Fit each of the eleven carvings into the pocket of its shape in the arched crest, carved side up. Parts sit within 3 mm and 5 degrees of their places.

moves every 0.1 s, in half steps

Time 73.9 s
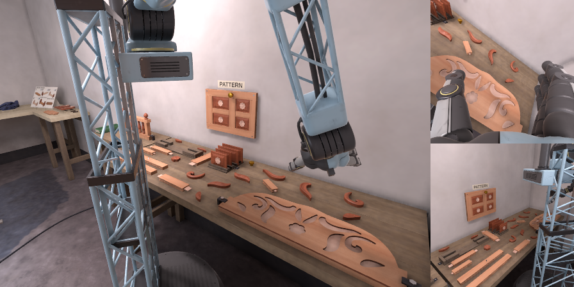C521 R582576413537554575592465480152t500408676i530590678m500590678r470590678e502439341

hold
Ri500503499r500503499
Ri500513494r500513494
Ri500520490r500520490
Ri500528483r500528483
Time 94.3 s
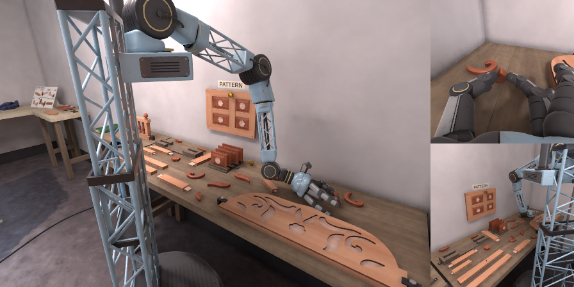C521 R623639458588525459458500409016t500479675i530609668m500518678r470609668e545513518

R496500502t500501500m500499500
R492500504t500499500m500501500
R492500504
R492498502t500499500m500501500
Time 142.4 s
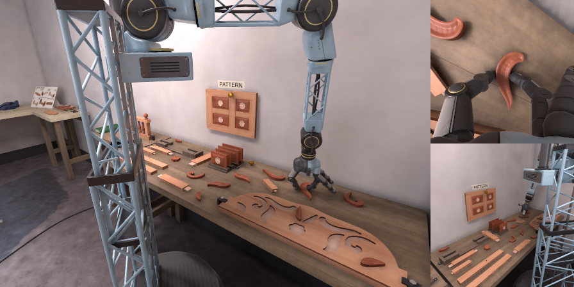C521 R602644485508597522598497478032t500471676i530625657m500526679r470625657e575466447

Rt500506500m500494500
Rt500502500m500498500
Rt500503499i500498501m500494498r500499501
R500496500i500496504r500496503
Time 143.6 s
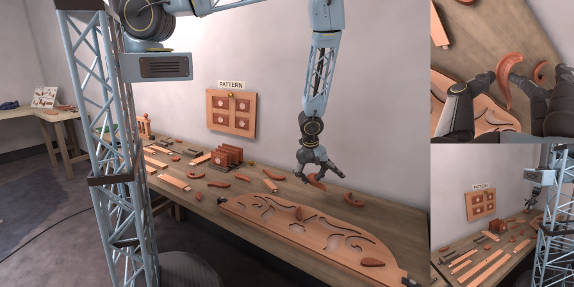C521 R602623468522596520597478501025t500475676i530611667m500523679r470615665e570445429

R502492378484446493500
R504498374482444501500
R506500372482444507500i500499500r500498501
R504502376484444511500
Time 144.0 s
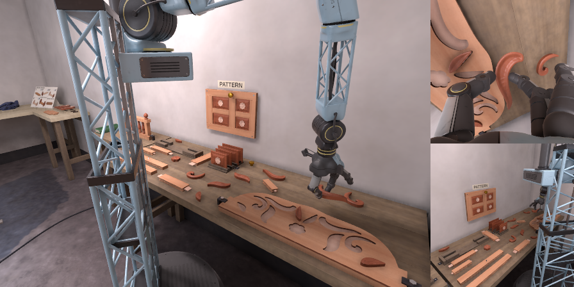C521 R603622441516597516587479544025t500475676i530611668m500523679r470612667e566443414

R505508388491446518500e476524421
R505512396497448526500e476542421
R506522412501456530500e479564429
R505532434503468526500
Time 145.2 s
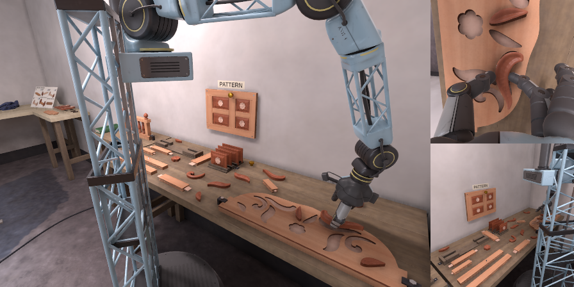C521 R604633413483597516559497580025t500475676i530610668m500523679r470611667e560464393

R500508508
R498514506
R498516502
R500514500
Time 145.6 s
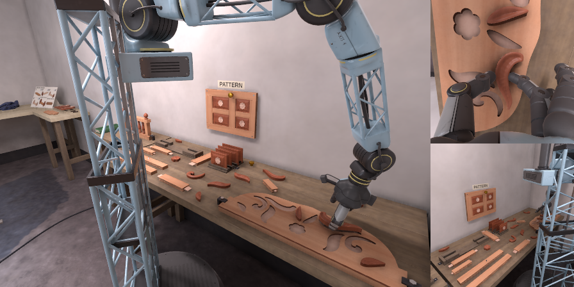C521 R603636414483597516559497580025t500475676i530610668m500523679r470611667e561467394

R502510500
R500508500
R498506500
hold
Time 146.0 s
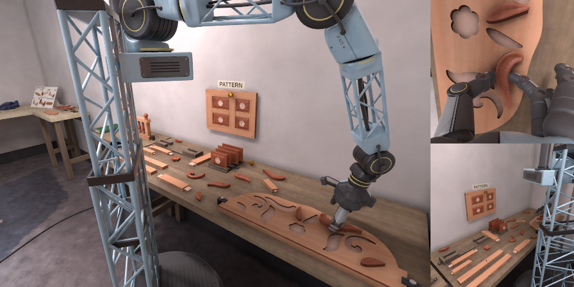C521 R603638414483597516559497580025t500475676i530610668m500523679r470611667e561468394

hold
Rt500503499m500495498
Rt500501500m500498500
Rt500499500m500501500
hold
Rt500498500
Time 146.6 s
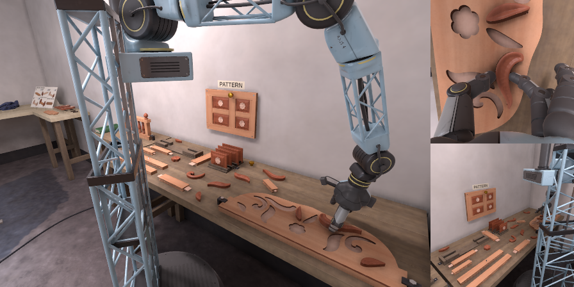C521 R603638414483597516559497580027t500474676i530610668m500525679r470611667e561468394

Rt500498500m500501500
Rt500496500m500503500
Rt500492500i500505497m500507499r500505497
Rt500489500i500509493m500507499r500509494
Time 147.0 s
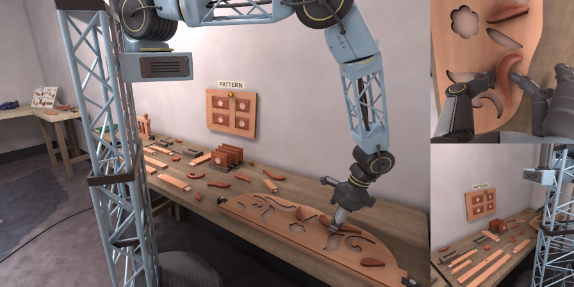C521 R603638414483597516559497580033t500471676i530611667m500527679r470612667e561468394

Rt500490500i500511492r500510492
Rt500492500i500509493m500502500r500508494
Rt500500499i500506495r500505495
Rt500503500r500503497
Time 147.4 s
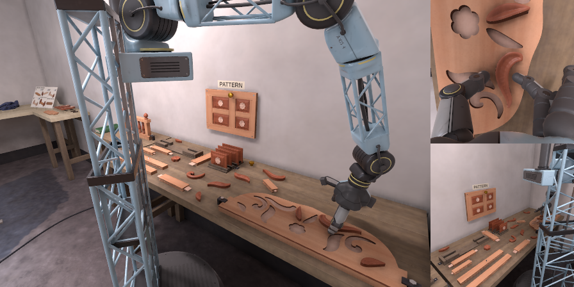C521 R603638414483597516559497580046t500462676i530623659m500532678r470623659e561468394

Rt500504500i500502498r500502498
hold
hold
R500500500t500501500
R500496500
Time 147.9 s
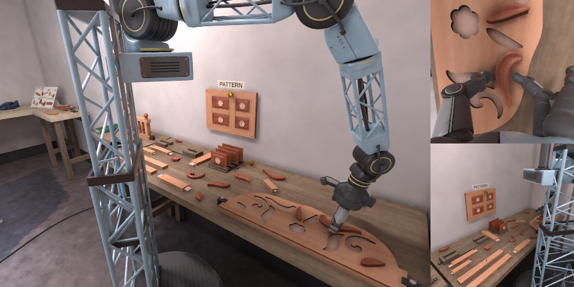C521 R603638414483597516559497580043t500466676i530624657m500532678r470625657e561468394

R500480500
R500460500
R502438502498502496500
R500428506498504492500
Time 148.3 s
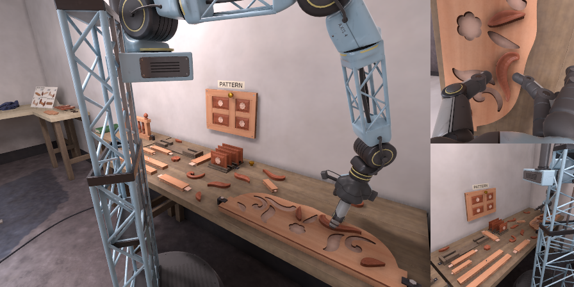C521 R603630414485598515560497580042t500466676i530624657m500532678r470625657e561460394

R503438514495514480500e492418502
R503458522493524470500e495422514
R503468528492528464500e506428542
R503476532496530464500
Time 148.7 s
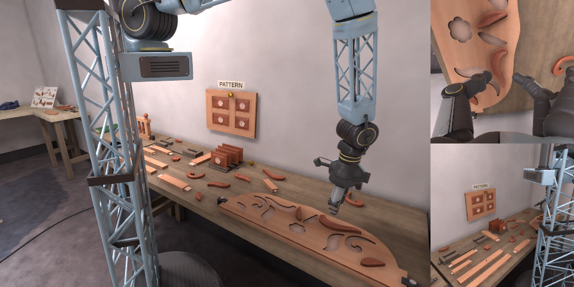C521 R604620417503599512568489572042t500466676i530624657m500532678r470625657e560443398

R504480534500530464500
R503484532500530464500e533472611
R504486534500532462500e529488601
R504488538506538460500e524510577
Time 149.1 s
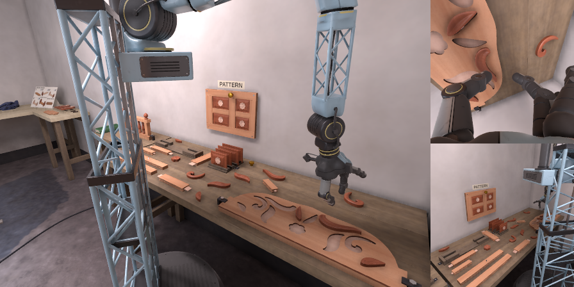C521 R606616425535593507578466552042t500466676i530624657m500532678r470625657e566436419

R504490540510542457500e521526553
R504492548518546457500e515544519
R503496560528552457500
R501498570540556458500
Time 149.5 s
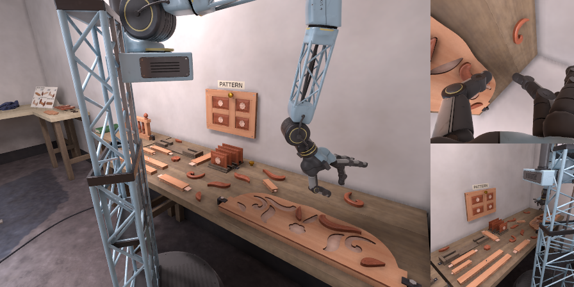C521 R608613436563577502576437517042t500466676i530624657m500532678r470625657e569444423

R500498580552556466500
R496502588563556477500
R492502592572552489500
R488502595576548496500e470580405
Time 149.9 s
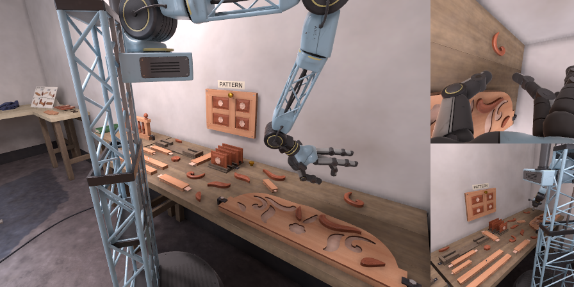C521 R607612452576565501561429464042t500466676i530624657m500532678r470625657e567461409

R483502597576546502500e464588410
R475504599578544506500
R467504602579544510500
R461500600577544512500
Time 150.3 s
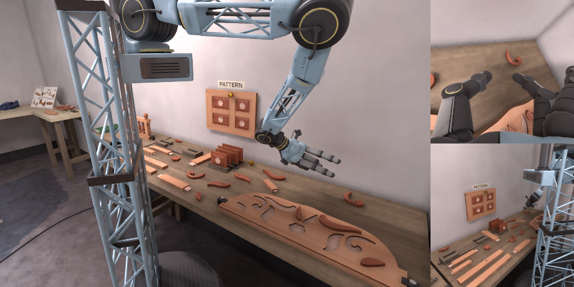C521 R602612476575565512536473411042t500466676i530624657m500532678r470625657e559480392

R455504598571546519500e445620447
R451508598565548525500
R444510597554554536500e482586511
R444512589540556542500e519546555
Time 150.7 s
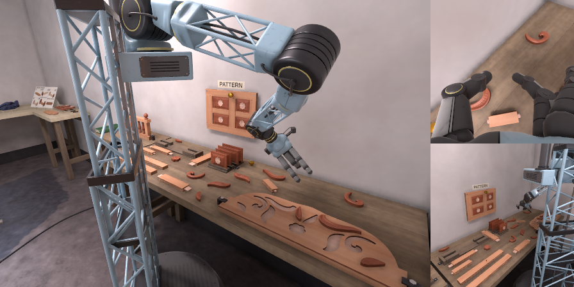C521 R590614496568572516499522403042t500466676i530624657m500532678r470625657e551503387

R453514574520554539500e540520582
R461516558508550536500e540514588
R464516550500546534500e538508590
R468518544492544532500e535514596
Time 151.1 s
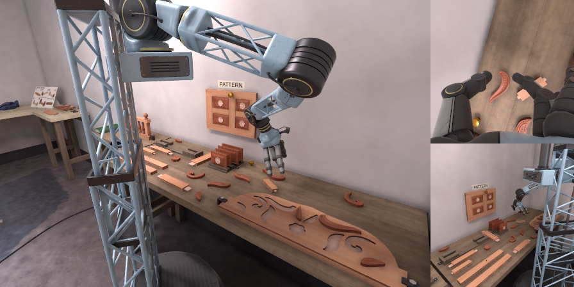C521 R581617509549587500455525414042t500466676i530624657m500532678r470625657e559507405

R472522541485542531500e531516603
R474526537483540529500e533500611
R479538531481536525500e527500609
R485550525483528519500e510522588
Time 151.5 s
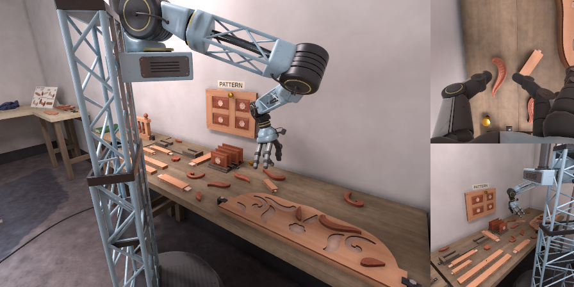C521 R575624517526594478428504431042t500466676i530624657m500532678r470625657e565509427

R491550512490516510500e499528554
R496540502e501508530
R500520498e505494514
R502506500
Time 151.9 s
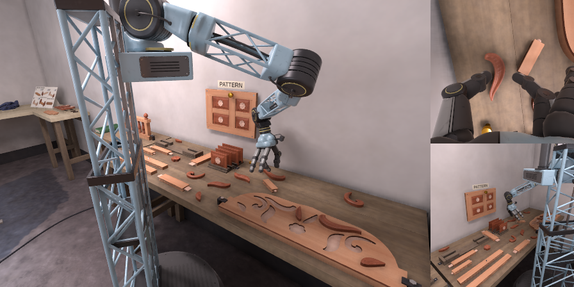C521 R573632518520594472423498436042t500466676i530624657m500532678r470625657e566512436

hold
hold
R502510498500498502500
R506524500
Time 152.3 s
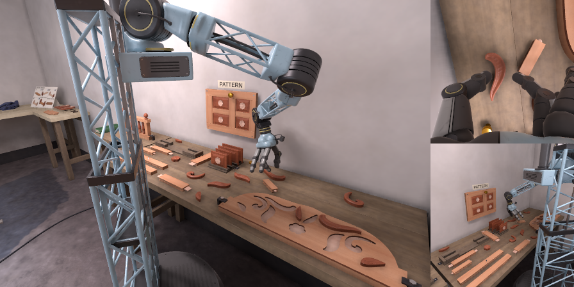C521 R573633518520594472423497436042t500466676i530624657m500532678r470625657e566512436

R506538500500498500500e501502520
R506546500500498500500e508490534
R504538500500498500500
R502526500
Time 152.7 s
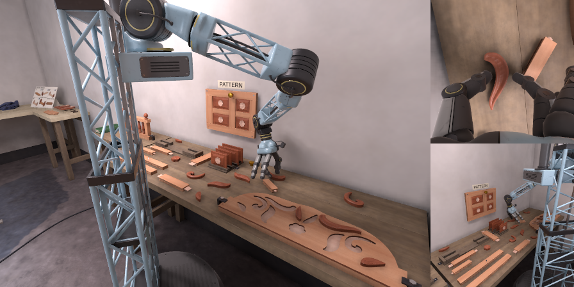C521 R575642518520594472424497435042t500466676i530624657m500532678r470625657e566512441

R498512498
R500504498
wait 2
Rt500501500m500498500
Rt500505500m500495500
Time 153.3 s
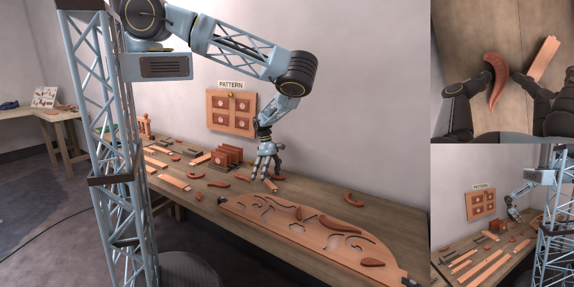C521 R575643518520594473424497435042t500466676i530624657m500532678r470625657e566513441

R500502500m500495500
Rt500505500m500495500
Rt500505500m500495500
Rt500504500m500495500
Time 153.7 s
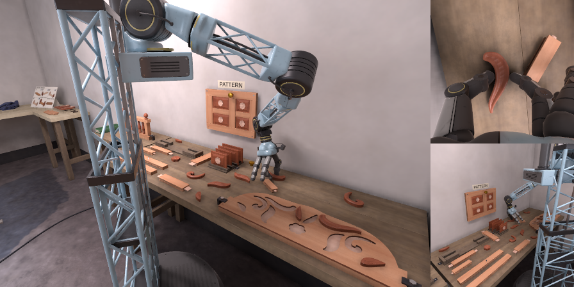C521 R575644518520594473424497435030t500472676i530624657m500525678r470625657e566513441

Rt500504500m500495500
Rt500501500m500499500
Rt500502499i500498502m500495498r500498502
Rt500503499i500495504m500494498r500494505
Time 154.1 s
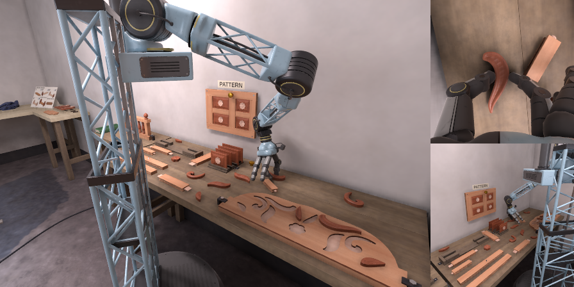C521 R575644518520594473424497435026t500473676i530624658m500523678r470624658e566513441

R500496500t500504499i500493506m500493498r500493506
R500480500i500492506r500492506
R500460498i500493505r500492506
R500438492502498498500i500493505r500492506
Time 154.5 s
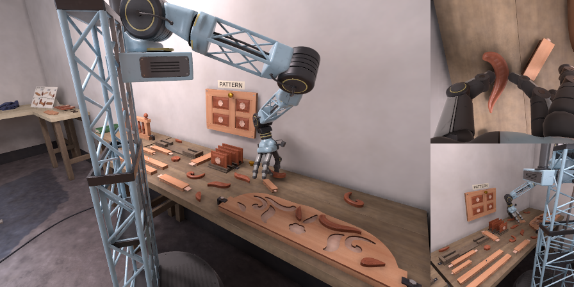C521 R575639518520594473424497435025t500474676i530615664m500522678r470615664e567510440

R495424482506496494500i500494504r500493505
R492428448513492485500i500495504r500493505e504444412
R486442415517486479500i500495504e490448374
R481462389515486477500i500495503e478458365
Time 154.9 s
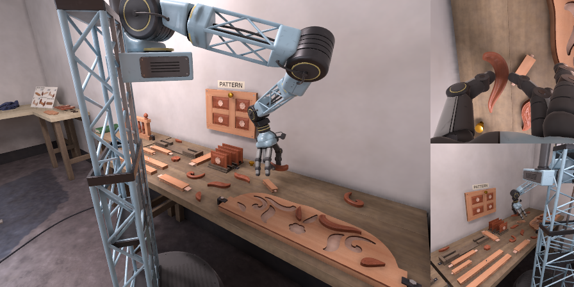C521 R573623505534593484431513429025t500474676i530608669m500522678r470607671e567499423

R478480379511488481500e468464373
R478494375503490488500e465468390
R480500375496494492500e468466405
R480502375492498498500e468466421
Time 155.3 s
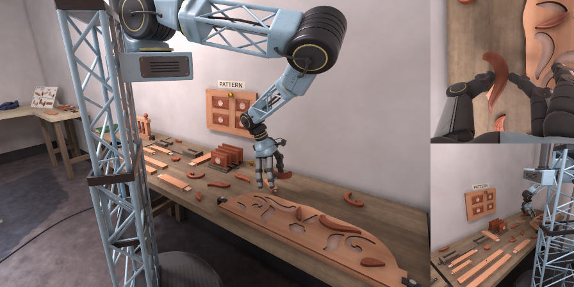C521 R569622481542590489437521426025t500474676i530605671m500522678r470606671e560491398

R482502377490498502500e469460429
R482508379487502513500e477450445
R485514385483506523500e486450467
R492524410485506527500e493466484
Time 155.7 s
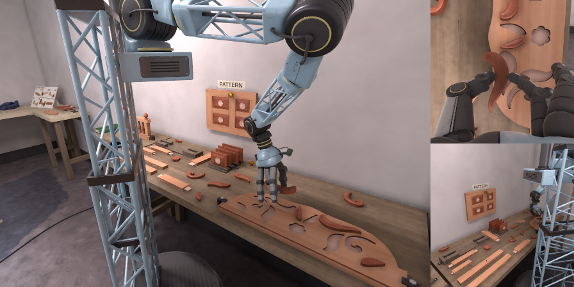C521 R565624452532592479434506425025t500474676i530605671m500522678r470606671e555481385

R495534442489506525500e500486496
R497540470495506514500e504508508
R500538492498502506500e505522512
R500524500
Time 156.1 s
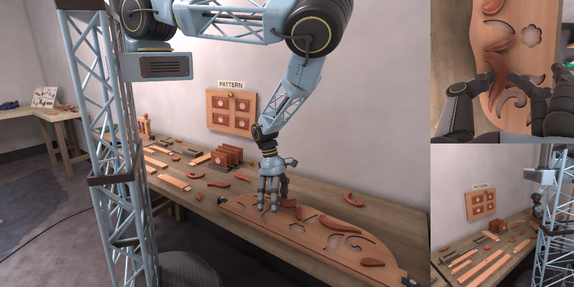C521 R564633446523594475432497426025t500474676i530605671m500522678r470606671e555482385

hold
hold
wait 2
R500504506
R502508508500498500500
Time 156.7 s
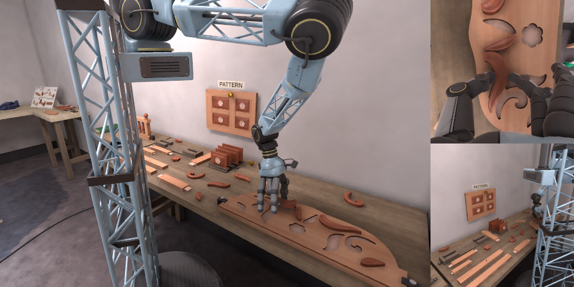C521 R564633447523594475432497426025t500474676i530605671m500522678r470606671e555483385

R502512506
R500516502
R500516500
R500512500
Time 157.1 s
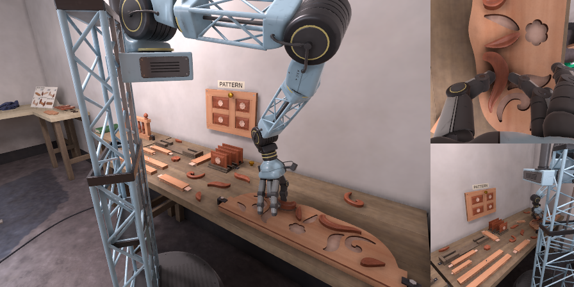C521 R564636447523594475433497426025t500474676i530605671m500522678r470606671e555486387

R500508500
hold
R500502500
hold
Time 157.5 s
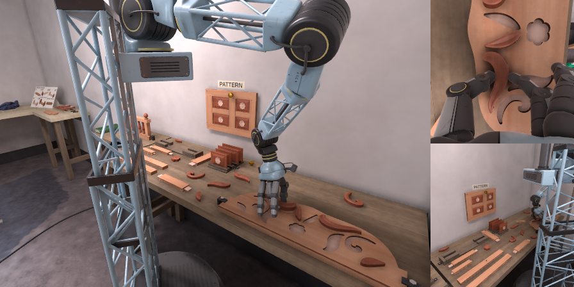C521 R564638447524594475433497426025t500474676i530605671m500523678r470606671e555487387

hold
R498500498
R498498496
R500500498
hold
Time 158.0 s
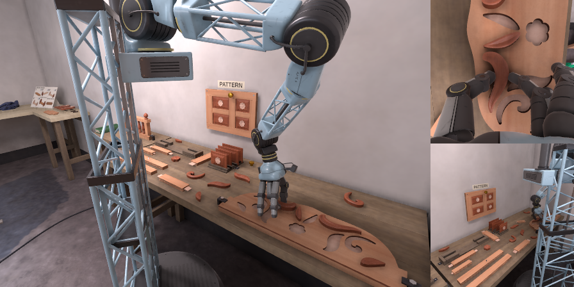C521 R564638447524594476433497426025t500474676i530605671m500523678r470606671e555487387

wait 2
Rt500502499m500497499
Rt500501500m500499500
Rt500499500m500501500
hold
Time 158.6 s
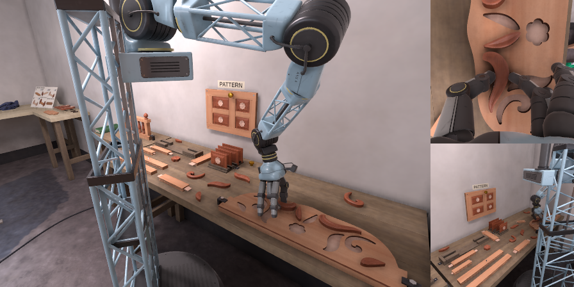C521 R564638447524594475433497426027t500474676i530605671m500524678r470606671e555487387

Rt500498500m500501500
Rt500498500m500501500
Rt500496500m500503500
Rt500495500
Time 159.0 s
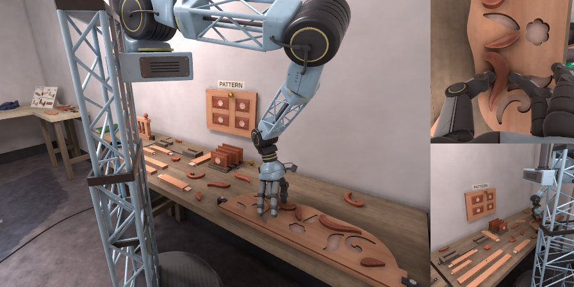C521 R564638447524594476433497426030t500472676i530605671m500525678r470606671e555487387

hold
Rt500497500
hold
hold
